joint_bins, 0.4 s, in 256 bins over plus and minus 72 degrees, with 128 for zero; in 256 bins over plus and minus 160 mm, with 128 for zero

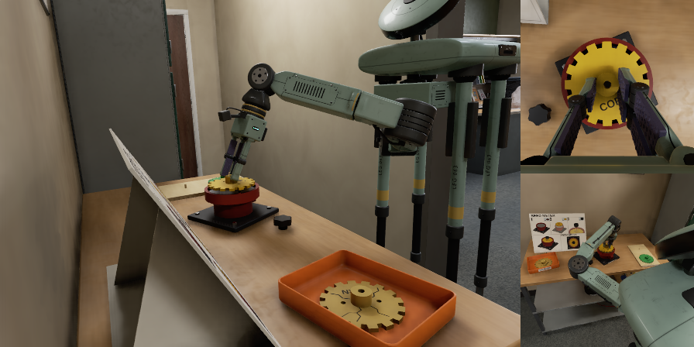R joints -43 102 71 99 -87 -91 131, 805 -80 119, 41 -6 -91, -14 -99 0, 27. Torso joints 523. Camera 1252 691 317, -55 -80 -22, -82 58 -5

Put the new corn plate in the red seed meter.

128 127 129 129 129 128 128 0 128
